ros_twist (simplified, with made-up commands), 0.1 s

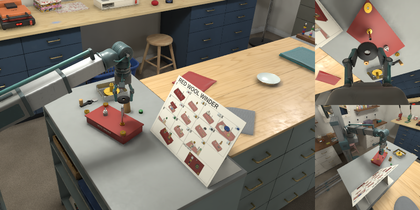R 337 -666 177, 0 0 -100, 13 99 0, 55. Base. Camera -911 -515 986, 80 -20 -56, -22 -98 4

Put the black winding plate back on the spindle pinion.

twist: {linear: {x: -0.040, y: 0.017, z: -0.029}, angular: {x: 0.00, y: 0.00, z: 0.00}}
gripper: {position: 0.046}
cmd_vel: {linear: {x: 0.000, y: 0.000}, angular: {z: 0.00}}
